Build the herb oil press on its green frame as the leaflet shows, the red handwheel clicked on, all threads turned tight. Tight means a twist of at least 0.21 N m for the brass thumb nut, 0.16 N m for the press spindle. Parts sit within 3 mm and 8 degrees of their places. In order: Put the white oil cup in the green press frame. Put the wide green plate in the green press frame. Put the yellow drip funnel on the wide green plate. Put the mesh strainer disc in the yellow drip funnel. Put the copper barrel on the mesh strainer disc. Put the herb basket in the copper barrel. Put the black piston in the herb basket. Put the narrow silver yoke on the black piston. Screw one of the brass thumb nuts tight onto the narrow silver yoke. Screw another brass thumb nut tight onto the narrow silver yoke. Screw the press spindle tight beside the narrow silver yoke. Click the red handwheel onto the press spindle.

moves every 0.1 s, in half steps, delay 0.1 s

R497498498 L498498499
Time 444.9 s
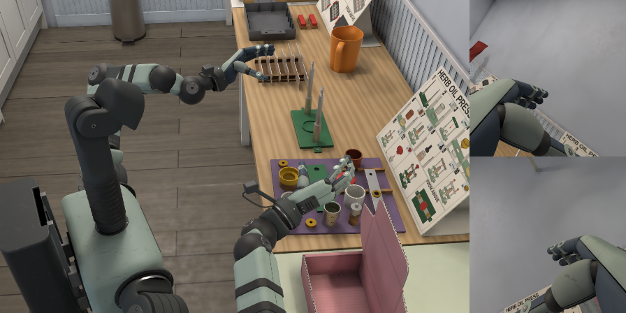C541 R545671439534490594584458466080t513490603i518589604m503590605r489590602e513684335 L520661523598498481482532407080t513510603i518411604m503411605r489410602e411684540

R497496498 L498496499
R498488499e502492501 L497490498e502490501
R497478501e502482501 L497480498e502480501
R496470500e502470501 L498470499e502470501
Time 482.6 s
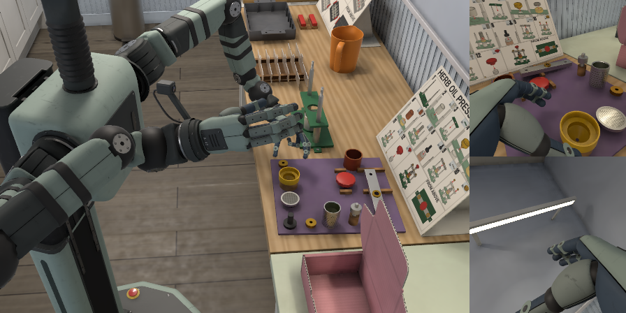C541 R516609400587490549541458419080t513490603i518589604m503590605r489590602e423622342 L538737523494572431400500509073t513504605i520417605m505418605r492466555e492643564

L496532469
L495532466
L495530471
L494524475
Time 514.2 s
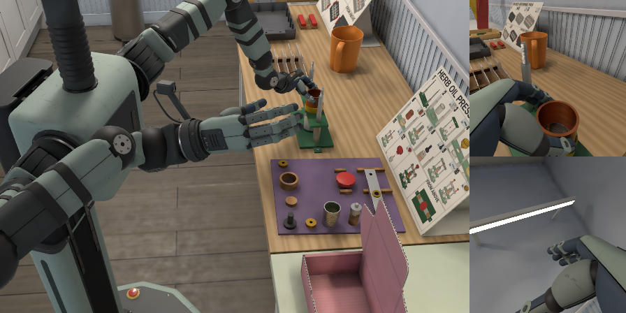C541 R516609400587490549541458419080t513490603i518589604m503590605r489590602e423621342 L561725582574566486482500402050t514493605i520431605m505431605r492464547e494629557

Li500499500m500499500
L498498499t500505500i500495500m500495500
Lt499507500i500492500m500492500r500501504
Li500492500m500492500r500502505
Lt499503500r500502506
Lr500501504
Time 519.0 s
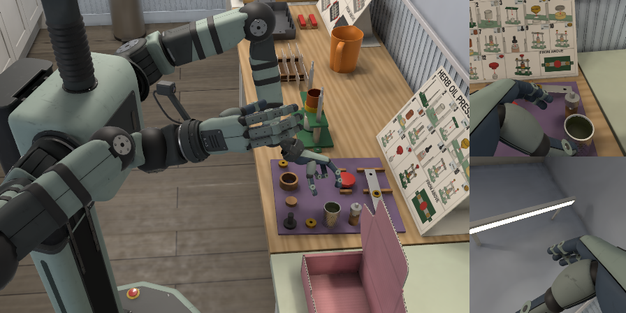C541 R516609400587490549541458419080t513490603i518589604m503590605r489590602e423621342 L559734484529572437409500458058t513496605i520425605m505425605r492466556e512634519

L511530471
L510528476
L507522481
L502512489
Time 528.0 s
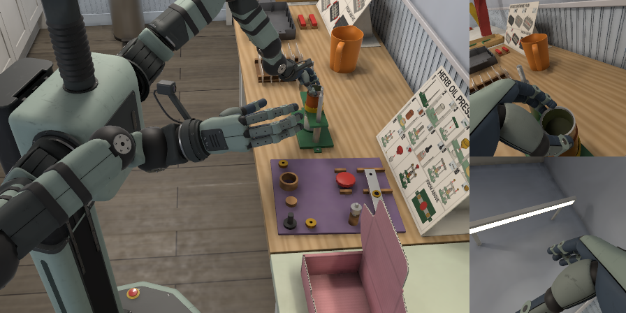C541 R516609400587490549541458419080t513490603i518589604m503590605r489590602e423621342 L561718582561578489481500402037t513488605i520438605m504438605r492464547e494620550

L497498498
hold
Lt500488498i499506499m501506499
Lt501500500i500501500m500501500
Lt500501500i500499500m500499500
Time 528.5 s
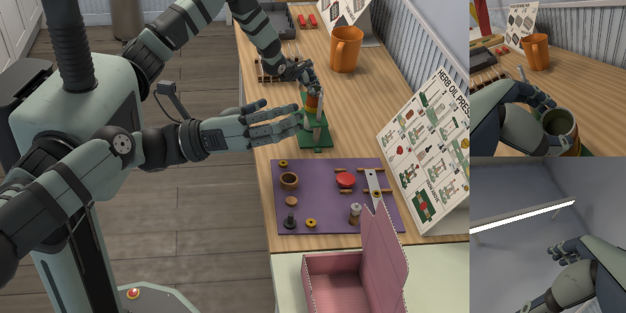C541 R516609400587490549541458419080t513490603i518589604m503590605r489590602e423621342 L561718582561578489481500402039t512489605i520438605m505438605r492464547e494620550

hold
Lt500499500i500499500m500499500
Lt500501500i500499500m500499500
Lt500504500i500495500m500495500
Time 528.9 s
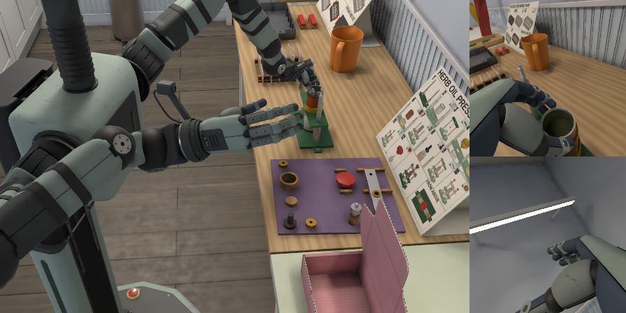C541 R516609400587490549541458419080t513490603i518589604m503590605r489590602e423621342 L561718582561578489481500402042t512491605i520436605m504437605r492464547e494620550

Lt500507500i500491500m500490500r500501504
Lt500505500i500491500r500502505
Lt500502500m501494500r500502506
Lt500499500r500501505
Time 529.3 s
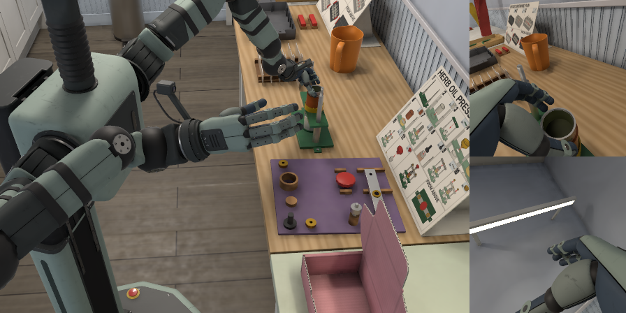C541 R516609400587490549541458419080t513490603i518589604m503590605r489590602e423621342 L561718582561578489481500402057t512496605i520427605m505427605r492466551e494620550

hold
Lr500500502
hold
Lr500500501
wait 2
L487484501
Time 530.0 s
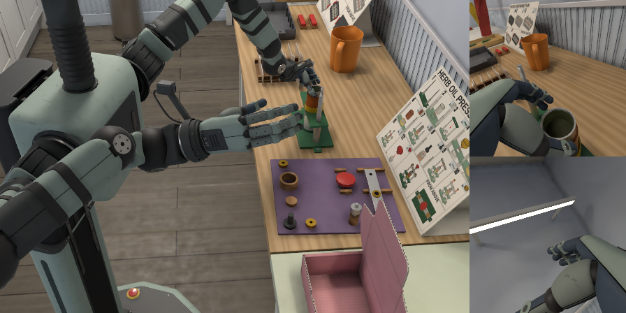C541 R516609400587490549541458419080t513490603i518589604m503590605r489590602e423621342 L561718582561578489481500402056t512495605i520427605m505426606r492466555e494620550

L475472499500502500500t500499500i500501500m500502500
L468468480500512500500m500501500
L468472457500522500500t501492500i500504500m500504499r500500499
L472480440500528500500t500498500i500502500m500503500r500499500
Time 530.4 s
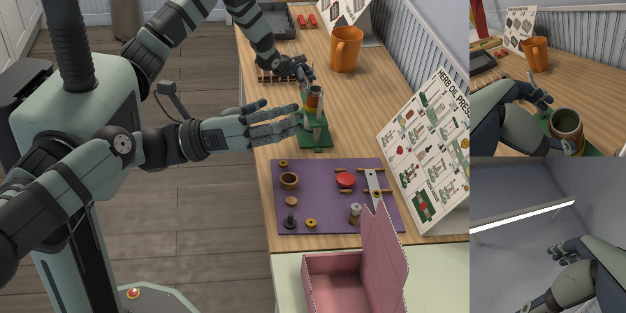C541 R516609400587490549541458419080t513490603i518589604m503590605r489590602e423621342 L555712578560578484473500404053t513494605i520428605m505428605r492466555e489613550

L476490429498532499500t500496500i500505500m500505500r500499500
L478500422498536499500t500496500i500505500m500505500r500500501
L478508418498538499500m500505500
L480512419498536499500t500496500i500505500m500505500
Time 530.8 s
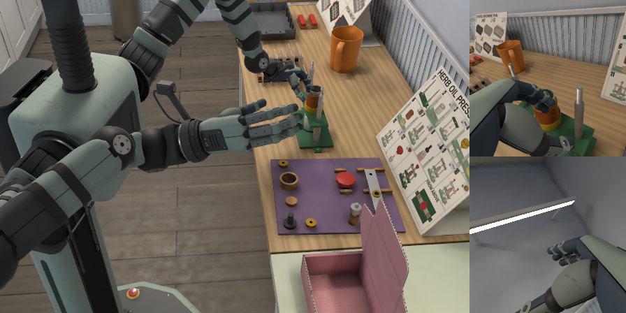C541 R516609400587490549541458419080t513490603i518589604m503590605r489590602e423622342 L551712561554578468450500414042t513488605i520433605m505434605r492466556e487610550

L483516418498536499500t500496500i500505500m500504500
L484518419498538499500t500496500m500503500
L484520419498538499500r500500499
L483522418498536499500t500489498i500505499m500506499r500500498
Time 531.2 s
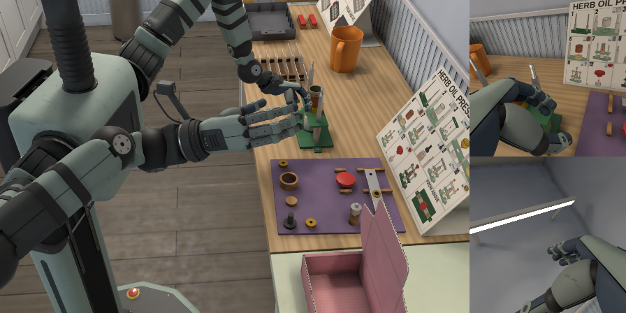C541 R516609400587490549541458419080t513490603i518589604m503590605r489590602e423621342 L547716543543578454428499430033t513484605i520438605m505438605r492466556e488614553

L484522419498536499500t500499500i500501500m500501500r500500499
L486524421498538499500i500499500m500499500
L485526418498538499500r500500501
L486526421498536499500i500499500
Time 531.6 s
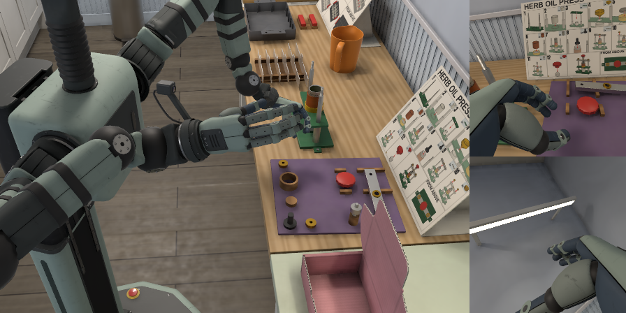C541 R516609400587490549541458419080t513490603i518589604m503590605r489590602e423621342 L544722525530577443412499453031t513482605i520439605m505439605r492466555e492621554

L487526419497536501500
L486526421497538501500
L485526418498538499500
L486526421498536499500
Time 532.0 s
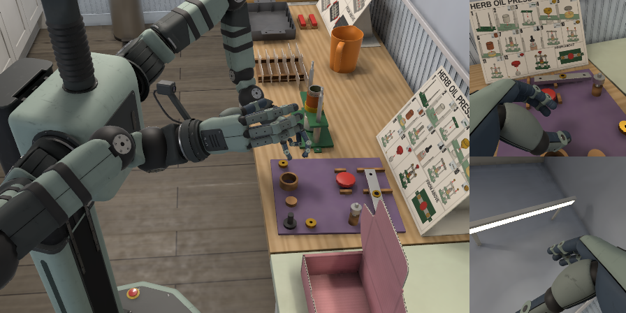C541 R516609400587490549541458419080t513490603i518589604m503590605r489590602e423621342 L541728507512576436402498479032t513483605i520438605m505438605r492466555e498629552

L487526423498536499500
L485526422498536499500
L484526424498534499500
L488524440498522499500
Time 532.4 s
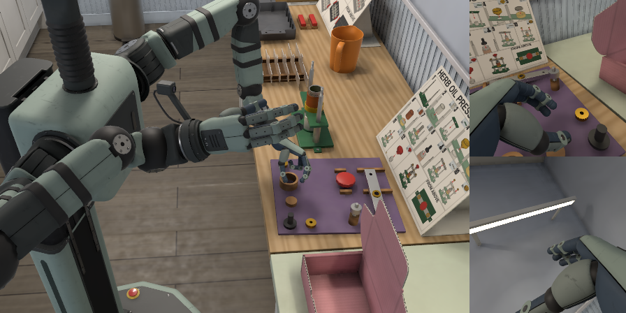C541 R516609400587490549541458419080t513490603i518589604m503590605r489590602e423621342 L537734490496575434400499505032t513483605i520438605m505438605r492466555e505636545

L493520462498510499500
L494512482
hold
hold
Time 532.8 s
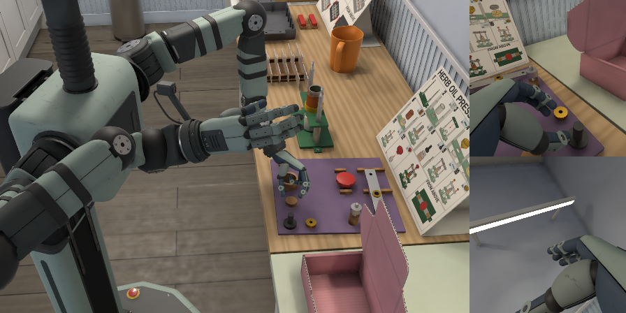C541 R516609400587490549541458419080t513490603i518589604m503590605r489590602e423621342 L536737484493575434400499510032t513483605i520438605m505438605r492466555e507640541

L499498502
hold
hold
L499500502
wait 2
L499498502
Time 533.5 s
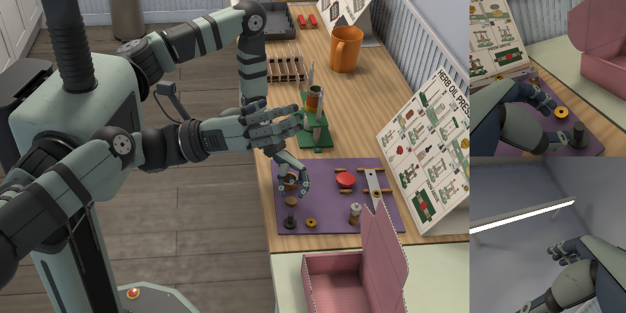C541 R516609400587490549541458419080t513490603i518589604m503590605r489590602e423621342 L537737485493575434400499509032t513483605i520438605m505438605r492466555e507640542

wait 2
L496512488
L494526475
L496532469
L496530469
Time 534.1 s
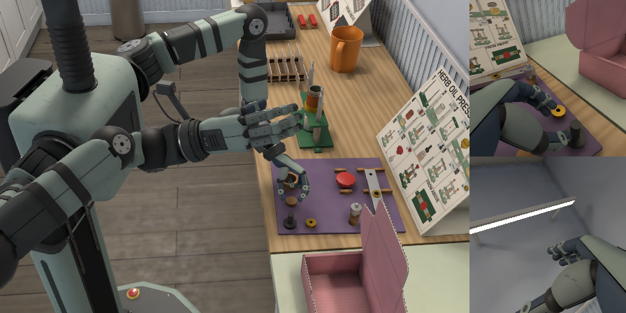C541 R516609400587490549541458419080t513490603i518589604m503590605r489590602e423621342 L536741481493575434400499510032t513483605i520438605m505438605r492466555e510644538

L496528472
L495524478
L496514488
hold
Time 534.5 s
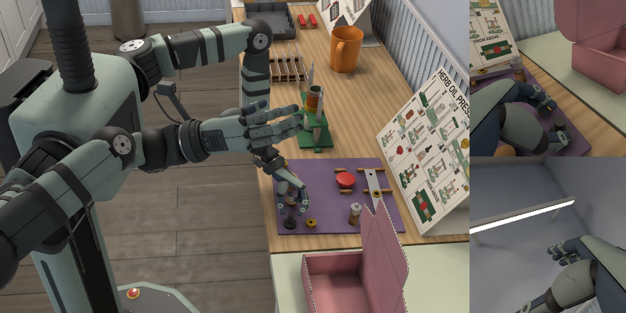C541 R516609400587490549541458419080t513490603i518589604m503590605r489590602e423621342 L536747476493575434400499510032t513483605i520438605m505438605r492466555e512650534

L498498499
Lt500497500i500501500m500501500
Lt500494500i500505500m500505500
hold
Lt500495500i500505500m500505500
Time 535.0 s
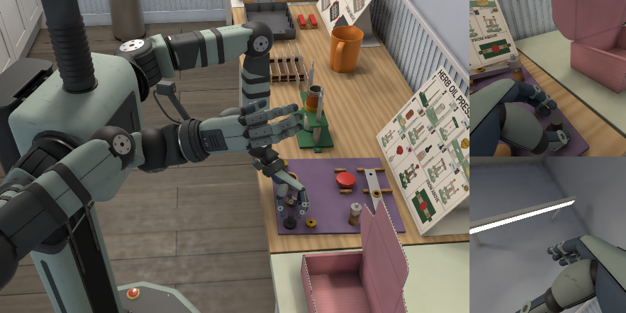C541 R516609400587490549541458419080t513490603i518589604m503590605r489590602e423621342 L536747476493575434400499510026t513479605i520441605m505441605r492466555e512650534

Lt500495500i500505500m500505500
Li500505500m500505500
Lt500495500i500505500m500505500
Lt499495500i500505500m500505500
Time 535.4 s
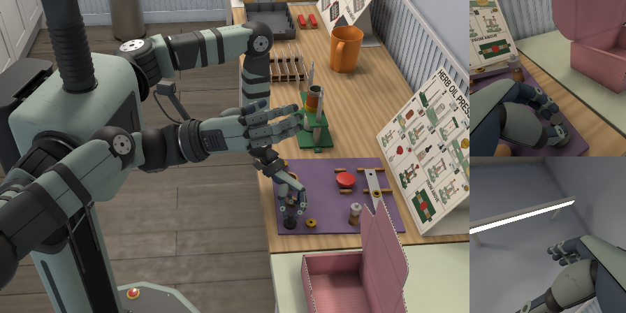C541 R516609400587490549541458419080t513490603i518589604m503590605r489590602e423621342 L536747476493575434400499510015t513474605i520447605m505447605r492466555e512650534

Lt499495500i500505500m500505500
Lt500496498i500502499m500501499
Lt501489496i499504498m500504498r500500498
Lt502483493i499507497m499506496
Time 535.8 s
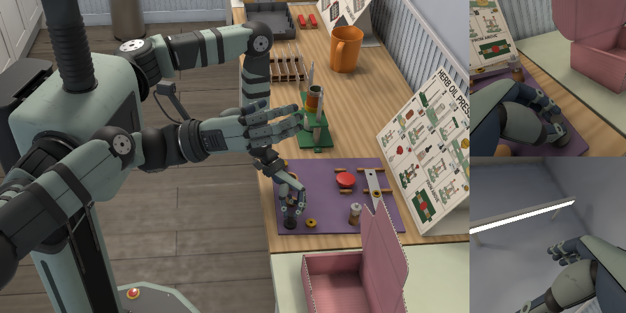C541 R516609400587490549541458419080t513490603i518589604m503590605r489590602e423621342 L536747476493575434400499510011t513473605i520449606m505449605r492466555e512650534

Lt502482493i498508497m499508496r500500497
Lt502483494
Li498509497r500500498
Lr500500498
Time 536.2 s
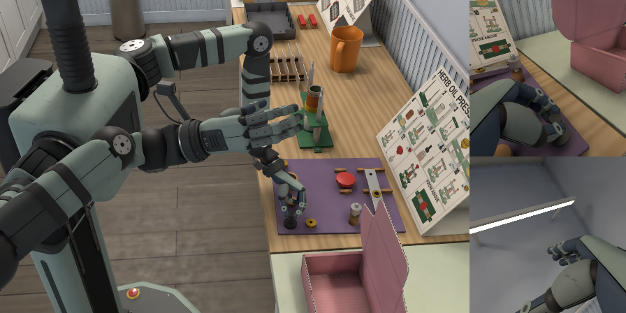C541 R516609400587490549541458419080t513490603i518589604m503590605r489590602e423621342 L536747476493575434400499510009t513471604i520449605m505449605r492466552e512650534

Lr500500498
L497496501
L498482503t501484494r500500498
L500466507500498500500
L505460526500490500500
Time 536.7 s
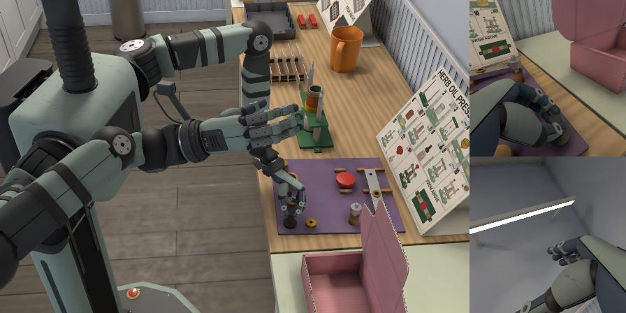C541 R516609400587490549541458419080t513490603i518589604m503590605r489590602e423621342 L536744476493575434400499509009t513471604i520449605m505449605r492466550e511646535

L510462549500482500500r500499498
L515462571500476500500
L514460587500470500500
L513460593500468500500
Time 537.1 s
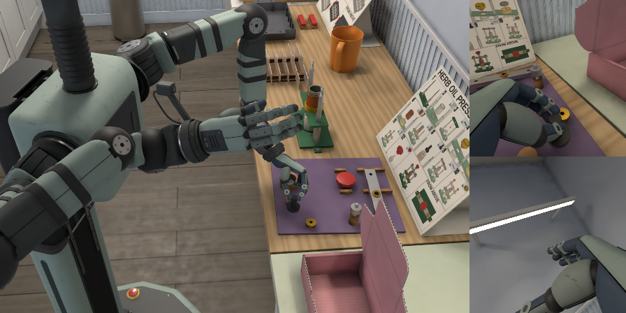C541 R516609400587490549541458419080t513490603i518589604m503590605r489590602e423622342 L539736488503575434400499495009t513471604i520449605m504449605r492465548e505638545

L511460592500466500500r500499499
L509460591500466500500
L509462591500468500500
L509462591500468500500
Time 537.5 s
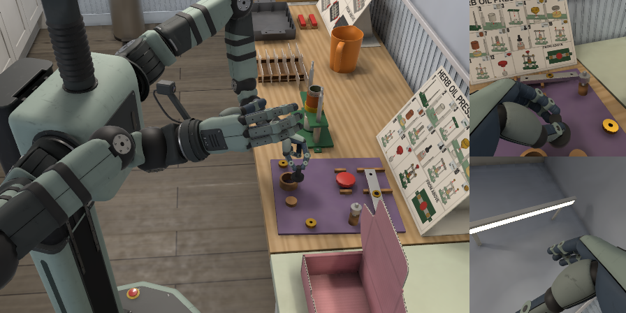C541 R516609400587490549541458419080t513490603i518589604m503590605r489590602e423622342 L542728508519575436405499470009t513471604i520449605m504449605r492464547e495629555

L508462592502468501500
L508460592503466499500
L511462592501466498500
L512464590500468500500
